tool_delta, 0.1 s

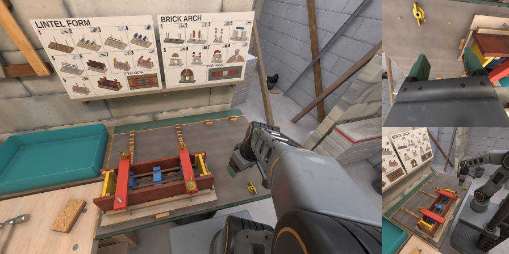R 181 499 308, -6 99 10, -88 -1 -47, 74. Base. Head -12 44. Camera 677, 0 69 72, 100 0 0

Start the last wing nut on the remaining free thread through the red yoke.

R522469506495498459500 B500500500
